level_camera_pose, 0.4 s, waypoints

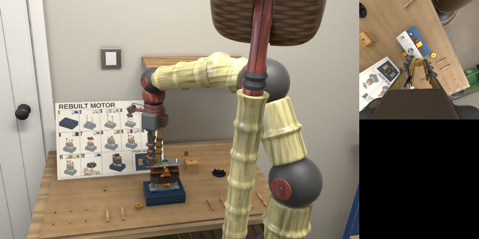R -65 587 1041, 0 100 1, -31 1 -95, 24. Base. Camera 766, 2 39 92, 100 -5 0
R484647510500600501469501405024 B500500500

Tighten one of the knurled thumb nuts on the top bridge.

R484647510501600500441501419015
